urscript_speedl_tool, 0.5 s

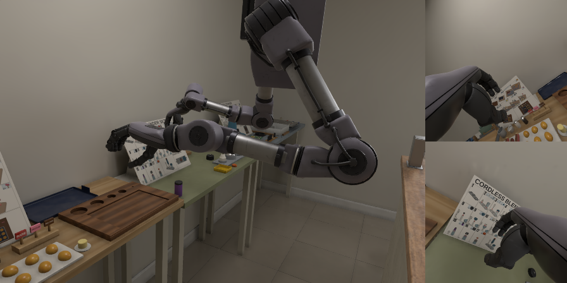R -166 350 1470, -1 100 1, -76 -1 64, 50, tips 15 14 124, 23 79 125, 5 79 125, -11 40 66, -27 38 60. L -205 248 757, -66 74 12, 68 66 -32, 40, tips 15 -19 124, 23 -74 125, 5 -75 125, -13 -75 122, -34 -75 109. Base. Camera 1393, 1 26 97, 100 -6 0

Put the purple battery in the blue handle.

speedl(in_tool([0.065, -0.098, 0.117, 0.01, 0.01, -0.67]), a=5) # right
rq_move(123) # right
set_thumb([0.000, 0.000, 0.000]) # right
set_index([0.000, 0.000, 0.000]) # right
set_middle([0.000, 0.000, 0.000]) # right
set_ring([0.000, 0.000, 0.000]) # right
set_little([0.000, 0.000, 0.000]) # right
speedl(in_tool([0.000, 0.000, 0.000, 0.00, 0.00, 0.00]), a=5) # left
rq_move(148) # left
set_thumb([0.000, 0.000, 0.000]) # left
set_index([0.000, 0.000, 0.000]) # left
set_middle([0.000, 0.000, 0.000]) # left
set_ring([0.000, 0.000, 0.000]) # left
set_little([0.000, 0.000, 0.000]) # left
set_base([0.000, 0.000, 0.000])
